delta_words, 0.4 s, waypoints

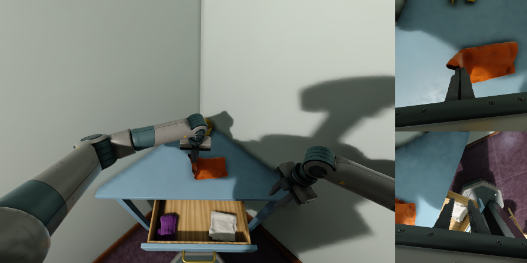R 298 663 234, -13 99 -4, 24 0 -97, 35. L -17 716 444, -5 100 5, 100 5 -1, 2. Base. Head 0 49. Camera 1596, 0 75 66, 100 0 0

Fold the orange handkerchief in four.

R right 0 L right 43 up 16 tipaway 4 ccw 1 tipleft 3 close 2 B500500500
